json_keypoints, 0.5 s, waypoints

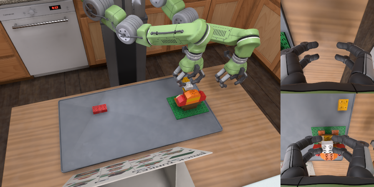R 449 198 117, -1 -2 -100, -8 100 -2, 21, tips 18 -19 131, 18 18 130, -18 21 131, -18 -20 131. L 443 422 53, 0 0 -100, -9 100 0, 42, tips 18 29 131, 18 -29 131, -18 -29 131, -18 29 130. Base. Camera 1042 -136 806, -63 13 -76, 20 98 0
{"right": {"points": [450.0, 200.2, 237.3, 450.9, 177.9, 117.6, 447.8, 218.7, 117.0], "thumb": [18.3, -18.6, 130.8], "index": [18.4, 18.3, 130.3], "middle": [-18.4, 20.5, 131.1], "ring": [-18.4, -20.4, 130.9]}, "left": {"points": [443.0, 421.9, 173.4, 439.8, 453.0, 53.5, 445.6, 391.3, 53.3], "thumb": [18.5, 29.3, 130.6], "index": [18.4, -28.7, 130.7], "middle": [-18.4, -29.1, 130.7], "ring": [-18.4, 28.8, 130.3]}, "base": [0.0, 0.0, 0.000]}

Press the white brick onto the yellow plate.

{"right": {"points": [450.0, 203.2, 230.3, 451.7, 182.2, 110.3, 448.1, 223.1, 110.2], "index": [18.4, 18.4, 130.6], "middle": [-18.4, 12.0, 127.2], "ring": [-18.4, -11.5, 126.9]}, "left": {"points": [443.0, 420.9, 173.7, 439.8, 452.3, 53.9, 445.6, 390.4, 53.6], "index": [18.4, -28.7, 130.3], "middle": [-18.4, -28.7, 130.5], "ring": [-18.4, 28.6, 130.3]}, "base": [0.0, -0.1, 0.000]}
